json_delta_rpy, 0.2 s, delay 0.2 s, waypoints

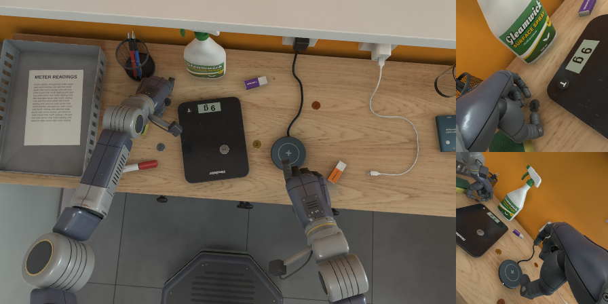R 513 -119 166, 37 8 -93, 86 36 37, 40, tips 15 9 115, 15 84 116, 6 43 74, -10 40 66, -21 39 59. L 718 201 1, 1 0 -100, -96 27 -1, 18, tips 17 -24 107, 17 -70 108, 6 -44 75, -10 -40 66, -21 -39 59. Camera 449 19 950, 15 0 -99, 7 -100 1

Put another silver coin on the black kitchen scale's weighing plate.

{"right": {"position": {"x": 0.4, "y": -0.4, "z": -0.2}, "rotation": {"roll": 0.4, "pitch": 0.3, "yaw": 0.0}, "thumb": {"thumb_x": -0.5, "thumb_y": 0.1, "thumb_z": 0.0}, "index": {"index_x": 0.1, "index_y": 0.1, "index_z": 0.3}, "middle": {"middle_x": 0.0, "middle_y": 0.0, "middle_z": 0.1}, "ring": {"ring_x": 0.0, "ring_y": -0.1, "ring_z": -0.3}, "little": {"little_x": -0.5, "little_y": 0.3, "little_z": -0.6}}, "left": {"position": {"x": 0.0, "y": 0.0, "z": -6.0}, "rotation": {"roll": -0.5, "pitch": -0.4, "yaw": -0.2}, "thumb": {"thumb_x": -0.4, "thumb_y": 0.2, "thumb_z": 0.0}, "index": {"index_x": -0.2, "index_y": 0.6, "index_z": 0.2}, "middle": {"middle_x": 0.0, "middle_y": 0.0, "middle_z": -0.3}, "ring": {"ring_x": -0.2, "ring_y": -0.4, "ring_z": 0.1}, "little": {"little_x": -0.4, "little_y": 0.0, "little_z": 0.9}}}
